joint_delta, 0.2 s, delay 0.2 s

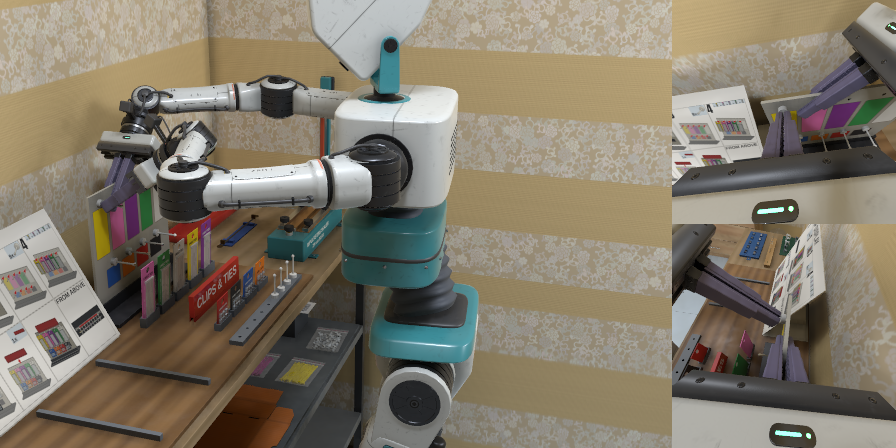R joints 94 10 -98 37 -41 68 -68, 654 16 1051, 7 70 -71, 100 -9 0, 6. L joints 89 28 -88 104 38 -76 77, 629 61 1067, 80 -7 -59, -9 -100 0, 3. Torso joints 392. Base. Camera -162 1564 1623, 19 -92 -34, -98 -21 1

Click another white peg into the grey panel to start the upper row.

R499500500499500499499515 L499499500499505499498515 B500500500
